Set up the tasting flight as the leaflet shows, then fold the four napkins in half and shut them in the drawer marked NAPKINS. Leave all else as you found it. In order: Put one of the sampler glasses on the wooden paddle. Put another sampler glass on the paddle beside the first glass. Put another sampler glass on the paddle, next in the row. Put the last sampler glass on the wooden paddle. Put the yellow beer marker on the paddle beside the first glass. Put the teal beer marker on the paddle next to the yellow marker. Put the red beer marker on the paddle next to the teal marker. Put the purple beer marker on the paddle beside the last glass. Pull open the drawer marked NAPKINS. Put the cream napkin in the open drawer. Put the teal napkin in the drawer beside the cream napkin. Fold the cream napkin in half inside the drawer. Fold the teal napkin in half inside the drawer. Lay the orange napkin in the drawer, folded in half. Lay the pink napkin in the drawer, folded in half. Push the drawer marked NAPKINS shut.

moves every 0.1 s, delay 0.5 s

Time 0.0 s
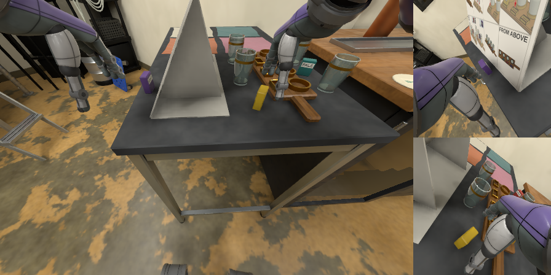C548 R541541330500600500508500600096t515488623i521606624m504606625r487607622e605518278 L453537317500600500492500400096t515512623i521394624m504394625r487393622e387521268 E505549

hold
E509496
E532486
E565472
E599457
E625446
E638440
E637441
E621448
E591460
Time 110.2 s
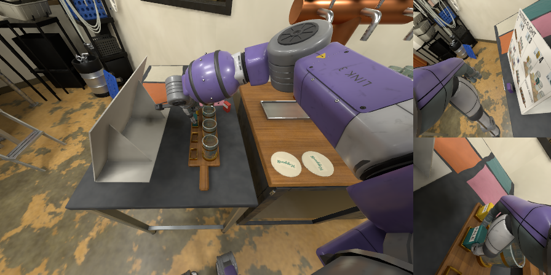C549 R490606371525597501496500600022t516520624i516570625m506545563r490543556e546529326 L402539297500600500534500406096t515512623i521394624m504394625r487393622e382536221 E480550

Rt500498500i500501500
Rt500498500i500502499
Rt500498500i500502500
Rt500493500i500509500m500499504r500499504
R500499500t500493500i500510500m500500506r500498506
Rm500500506r500498508
Rm500500506
Rt500499500m500499505r500499504
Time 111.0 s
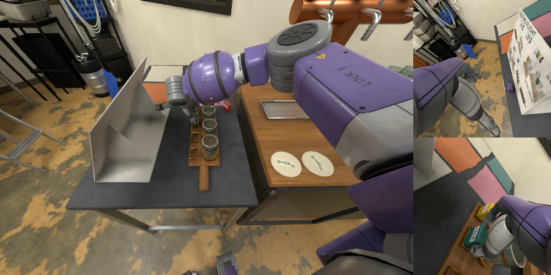C549 R490606371526597501496500600027t516517624i515573625m506545563r490543556e546529326 L402539297500600500534500406096t515512623i521394624m504394625r487393622e382536221 E480550

Rr500500502
Rm500500502
R500497500t499500500r500500501
R500493500
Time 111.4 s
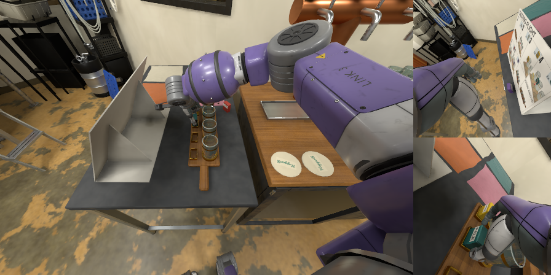C549 R490606371525597501496500600038t516511624i515583625m506544570r490540564e546529326 L402539297500600500534500406096t515512623i521394624m504394625r487393622e382536221 E480550

R500489500
R500485500
R500480500e502486499
R499476500e501484499
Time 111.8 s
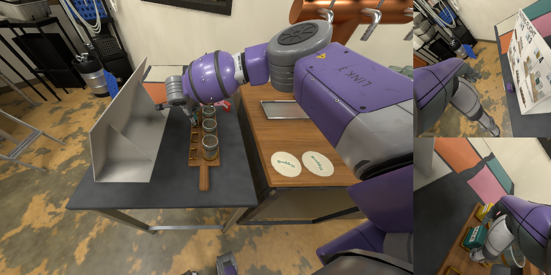C549 R490606371526597501496500600038t516510624i515583625m506543574r490540566e546529326 L402539297500600500534500406096t515512623i521394624m504394625r487393622e382536221 E480550

R498471500e502482498
R499470500
R504471505500498500500
R512480510500495500500
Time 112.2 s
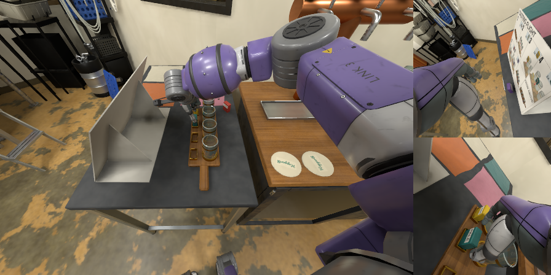C549 R490601371525597501496500600038t515510624i515583625m506544574r490540566e547527325 L402539297500600500534500406096t515512623i521394624m504394625r487393622e382536221 E480550

R522489517500491500500
R530496523500488500500
R534500526500487500500e533500497
R535500526500487500500
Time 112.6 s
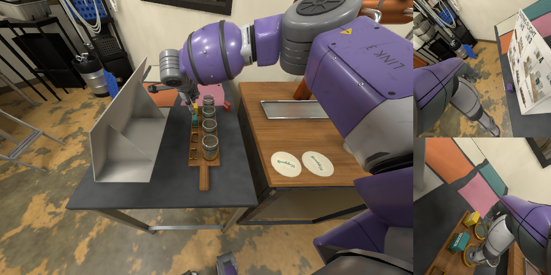C549 R490589372525597501495500600038t515510624i515583625m506544574r490540566e548520325 L402539297500600500534500406096t515512623i521394624m504394625r487393622e383536221 E480550

R534499526500487500500
R533499526500487500500
R534499526500487500500
R534500525500487500500
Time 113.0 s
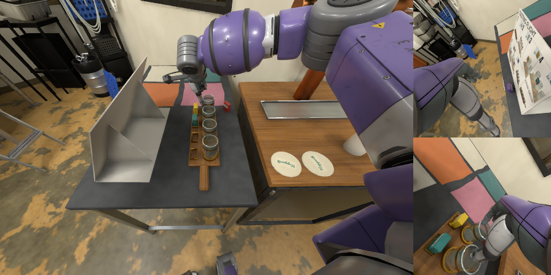C549 R501585381525597505479500598038t515510624i515583625m506544574r490540566e561518324 L402539297500600500534500406096t515512623i521394624m504394625r487393622e382536221 E480550

R534500525501487500500e519503494
R532501524501488500500
R525506519500491500500
R516516512500494500500
